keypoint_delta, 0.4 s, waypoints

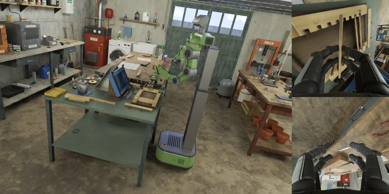R 480 579 2634, -20 91 38, -89 0 -47, 48, tips 18 -32 147, 18 32 146, -18 32 146, -18 -32 146. L 158 740 1969, -23 79 -56, -44 -60 -67, 0, tips 18 8 145, 18 -8 146, -18 -9 145, -18 8 146. Base. Camera 833, 6 39 92, 99 -14 0

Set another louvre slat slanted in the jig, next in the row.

R500500500504500502496500498t500500501i500500500m500500500r500500500 L465524444524480473511478468t500475484i500538474m500536476r500463474 B500500500
